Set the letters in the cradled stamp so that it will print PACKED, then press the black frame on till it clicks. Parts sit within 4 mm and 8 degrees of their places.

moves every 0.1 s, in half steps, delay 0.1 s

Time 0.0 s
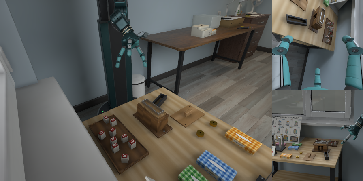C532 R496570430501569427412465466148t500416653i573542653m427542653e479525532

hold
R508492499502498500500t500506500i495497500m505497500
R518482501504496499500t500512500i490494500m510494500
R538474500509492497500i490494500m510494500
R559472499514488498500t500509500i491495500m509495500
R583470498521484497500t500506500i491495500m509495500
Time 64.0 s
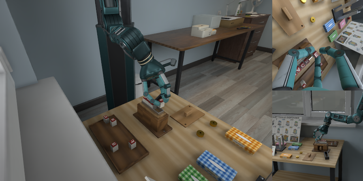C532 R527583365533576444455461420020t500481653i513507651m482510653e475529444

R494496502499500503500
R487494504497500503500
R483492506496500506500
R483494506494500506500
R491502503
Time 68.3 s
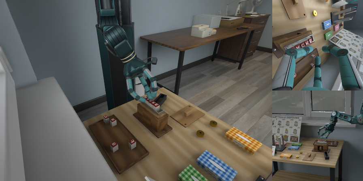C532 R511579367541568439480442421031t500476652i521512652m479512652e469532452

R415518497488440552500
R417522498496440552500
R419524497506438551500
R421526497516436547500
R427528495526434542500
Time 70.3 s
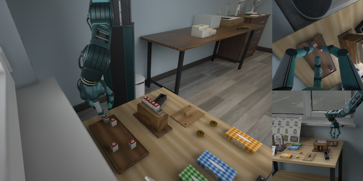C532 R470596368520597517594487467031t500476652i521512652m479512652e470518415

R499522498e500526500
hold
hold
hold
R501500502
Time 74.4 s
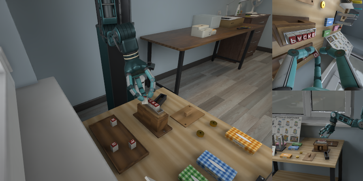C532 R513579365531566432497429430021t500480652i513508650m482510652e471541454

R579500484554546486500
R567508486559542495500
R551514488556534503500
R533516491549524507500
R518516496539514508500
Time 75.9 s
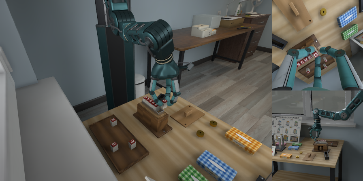C532 R529583362506596474460479411021t500480652i513508650m482510652e489524421

R484504497501502508500
R495516497504500505500
R500518500503500503500
R499516503
R499510503
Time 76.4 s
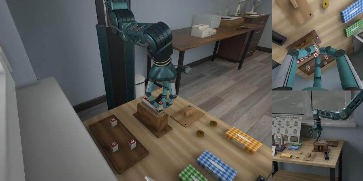C532 R526585362501597476460478411021t500480652i513508650m482510652e489523420

R499506503
R501506502
R500506500
R503504501
R503502501501500497500
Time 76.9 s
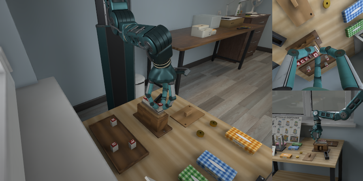C532 R526587362501597476460478411021t500480652i513508650m482510652e489523420

R498504501505500490500
R492506496510500480500
R492508496508500480500
R495510497503500484500
R497510499499500490500
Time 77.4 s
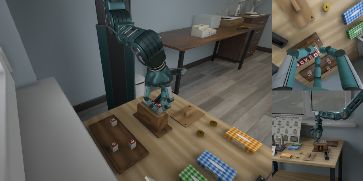C532 R525588362512597480458487410021t500480652i513508650m482510652e486523418

R498508501
R500504500497500499500
hold
hold
hold
Rt500501499m503499499
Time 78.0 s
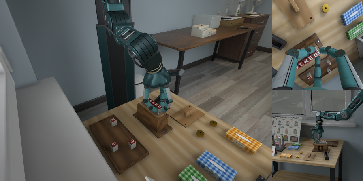C532 R525590362515597479458487410021t500480652i513508650m482510652e485524419

Rt500501500m501500500
Rt500499500i501501500m499500500
Rt500498500i502501500m498501500
Rt500498500i503502500m498501500
Rt500498500m498501500
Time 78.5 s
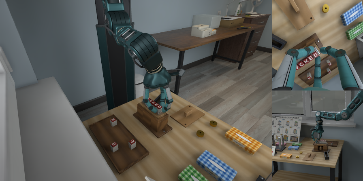C532 R525590362515597479458487410024t500478653i514508650m481511653e485524419

Rt500498500i503501501
Ri503502501
Ri504502502
hold
hold
R501482502497502497500
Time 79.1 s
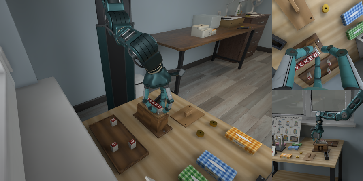C532 R525590362515597479458487410030t500476653i519511652m479512653e485524419

R500466506491504492500i501501500
R498464520483518480500
R499470536479534469500
R499480555490552463500
R503490566508566466500
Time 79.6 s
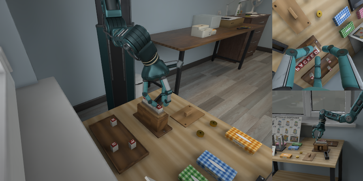C532 R526583365524591467446484418031t500476653i521512652m479512653e479533431

R504502570524574471500
R507510571532574477500
R506516570534574482500
R506520570536576488500
R505526568535576493500
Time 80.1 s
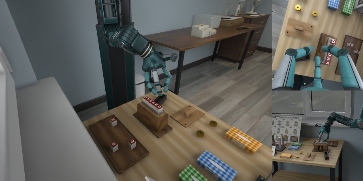C532 R527583383523592468407512466031t500476653i521512652m479512653e471541455

R505530568535574497500
R506534563534572501500
R506538557531568505500
R507542546528556508500
R506542536525544511500
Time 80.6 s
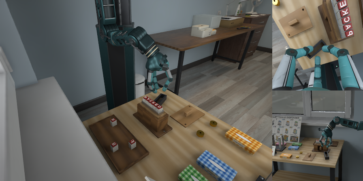C532 R528591400509599486407513534031t500476653i521512652m479512653e467542466

R503536522518528511500
R502530512513514508500
R499518504508506504500
R501506502
hold
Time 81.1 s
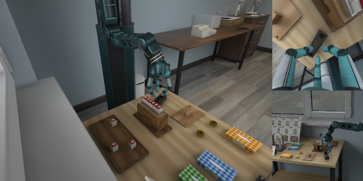C532 R528600405500600500417500555031t500476653i521512652m479512653e469542464

R500500500
Rt500497500i502501500m498501500
R500504500t500492500i507504500m493504500
R500508500t500487500i512507500m488507500
R500510500t500487500i512507500m488507500
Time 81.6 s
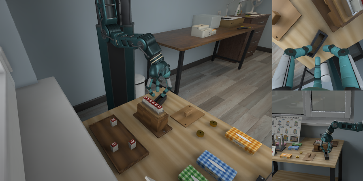C532 R528600405500600500417500555040t500471653i524514652m476514653e469542464

R500510500
R502512499
R502514499
R501514497
R500514500
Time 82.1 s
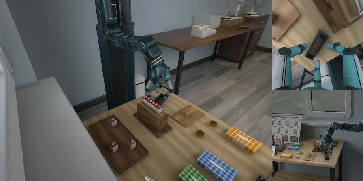C532 R529604405500600500417500555063t500460653i534520652m466520653e469542464

R500514500
R500514500
R500520500
R500526500
R500526500
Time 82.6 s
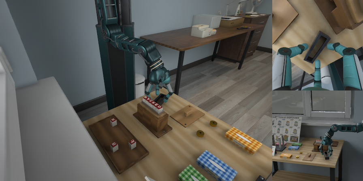C532 R529608405500600500417500555063t500460653i534520652m465520653e470542463

R500518500
hold
R500502500500502500500
hold
hold
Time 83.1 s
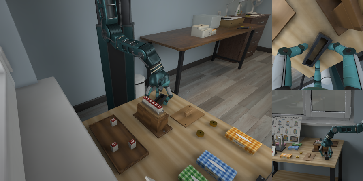C532 R529611405500600500417500556063t500460653i534520652m465520653e470541463

Rt500503500i498499500m503498500
Rt500509500i493496500m508496500
Rt500512500i490494500m511494500
Rt500503499i496498499m504497499
Rt500511496i486492495m514492494
Rt500521491i476486488m525486487
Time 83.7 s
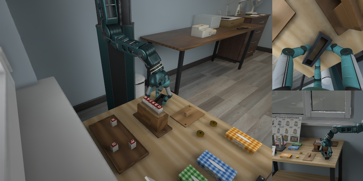C532 R529611405500600500417500556049t500467653i528516652m472516653e470541463

R498496501t500527488i471483484m529483483
R498480501t500528488i476486487m525485486
R499458498500498500500i479488488
R497436491497490499500i486491492m515491492
R494418481496482499500i489492494m511492494
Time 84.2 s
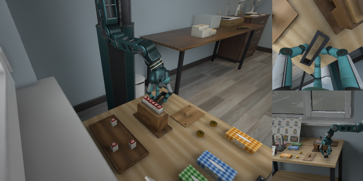C532 R529605405500600500416500555029t500462653i513508646m487508646e470542463

R487414466491466499500t500534486i491492495m510492495
R481420449489450497500i491491495m509491495
R476436439485438499500i492491495m509490495
R476446432483432499500i492490494m508489494
R474460428482430502500i493489494m508489493
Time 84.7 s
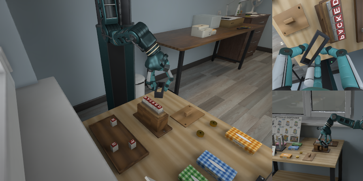C532 R524586394504599490402505518029t500462653i513508647m487508647e471541459

R474468427483428506500i493488494m508488493
R474480428489430510500i494488494m507487493
R477488430494434515500i494487495m506487494
R481498441506444519500t500535485i495487495m506487494
R485504454516458522500i496487495m505486494
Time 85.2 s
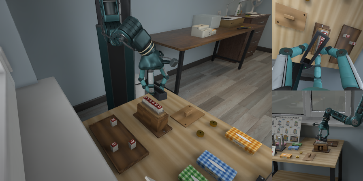C532 R518580375505599484409498458029t500462653i513508647m487508647e476537441

R492508469518472517500i496487495m505486494
R496512480513482513500i497486495m504486495
R497508492506492506500i497486496m503486495
Ri498486496m503486495
R499500503500500500500i499486496m502485495
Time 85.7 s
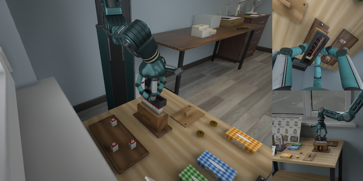C532 R516582370496600495419494441029t500462653i514508647m487508647e481528424

Ri499485496m502485496
R500502500i500485496m501485496
R500508500495500504500i500485496m500485496
R501516504488500508500t500535484i500485496m500485496
R500520506488500508500i500485496m501484496
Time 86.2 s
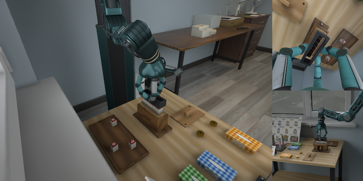C532 R515583370494600493420491441030t500463653i514508647m486508647e481529425

R500520506492500507500i500485496m501484496
R499518504495500504500i500485496m501484496
R501516502i500485496m501484496
R501508496i500485497m501484496
R499504492i500485497m501484496
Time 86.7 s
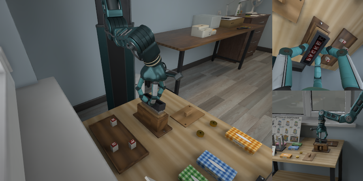C532 R515588371490599487420484442030t500463653i514508647m486508647e482531429

R499502490506502498500t500535484i500485497m501485496
R498506494511502496500i500485497m501485496
R498508494516500491500i500485497m501485496
R497510497515500487500i500485497m501485496
R495510497513500487500i500485497m501485497
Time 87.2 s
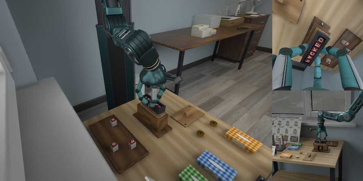C532 R515589369494600495419493441030t500463653i514508647m486508647e482528424

R496512501508500491500i500485497m500485497
Ri500485497m500485497
Ri500485497m500485496
Ri500485497m500485497
Ri500485497m500485497
R500502500i500485497m500485497
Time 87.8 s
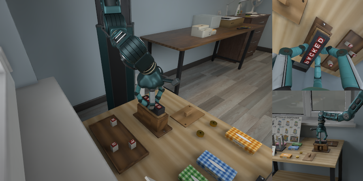C532 R515591369499600500419499441030t500463653i514508647m486508647e481527422

R500508500i500485497m500485497
R500514500i500485497m500485497
R500520500i500485497m500485497
R500526500502500499500i500485497m500485497
R498530501t500533487i484491490m517490490
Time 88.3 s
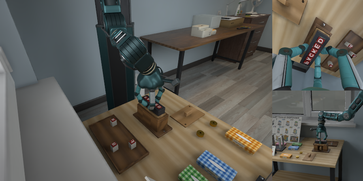C532 R515592369500600499419500441030t500463653i514508647m486508647e481526421

R499534503
R501538502
R501538502
hold
hold
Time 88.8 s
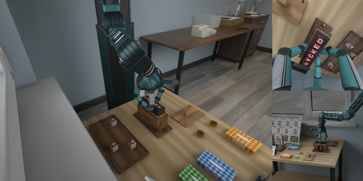C532 R515593369502600500419502441029t500462652i513507645m488507646e480526420

R501526504
R501518504
R501508504
R501498504
R501494504
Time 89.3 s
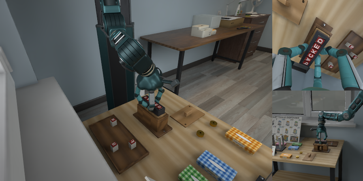C532 R515592369501600501419501441028t500462652i513507646m488507647e480526421

R501492502
R501492502
hold
hold
R500498500
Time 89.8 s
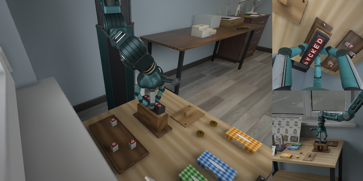C532 R515591369500600500419500441028t500461653i513507646m488507647e481527421

hold
R500502500
R500506500
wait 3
Rt500518495i493496496m508495495
Rt500499500i499500500m501500500
Ri501500500m499500500
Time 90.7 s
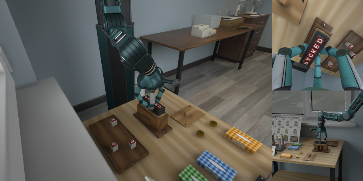C532 R515592369500600500419500441028t500461653i513507646m488507647e481526421

Rt500499500i502501500m498501500
R501502502t500499500i502501500m498501500
Rt500498499i503502500m497502500
Rt500495500i514508504m487508503
Ri520512505m479512504
Rt500499500i519511505m478513504
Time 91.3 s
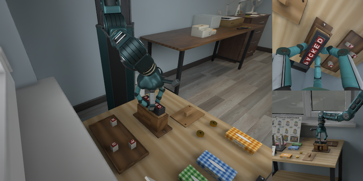C532 R515592369500600500419500441038t500457652i517510647m483510648e481527421

Rt500503500i510506503m489506503
Rt500505499i503501501
Rt500505500m502499501
Rt500504500
hold
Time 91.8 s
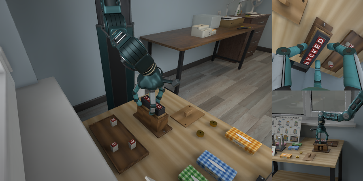C532 R515592369500600500419500441064t500459652i534520652m466520652e481527421

hold
R498478501
R498454501495500497500t500502500
R497444503480500490500
R494444513465500482500
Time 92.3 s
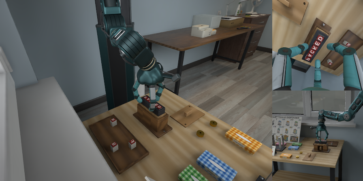C532 R515586369501600497419499441061t500461653i534520652m467519653e480527423

R489446523452500476500t500500499
R483444533444500470500t500499500
R480442542439500469500
R471436554442500471500
R469434561455500479500
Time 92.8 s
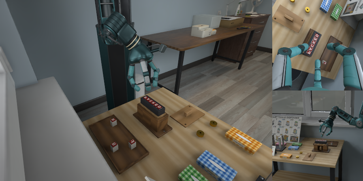C532 R512571376523586454418492443061t500461653i534520652m467519653e470540449

R470442556485500492500
R476456544510500505500
R487474523525500513500
R494490508525500513500
hold
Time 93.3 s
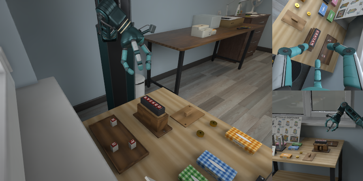C532 R506559387524584452418491444061t500461653i534520652m467519653e466542463

R501500502505500503500
hold
hold
hold
hold
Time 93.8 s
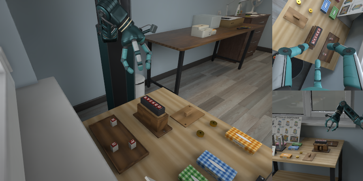C532 R506559387522587455418492443061t500461653i534520652m467519653e467541459

hold
hold
hold
hold
hold
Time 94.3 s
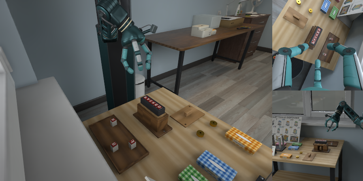C532 R506559387522587455418492443061t500461653i534520652m467519653e467541459

hold
hold
hold
hold
hold
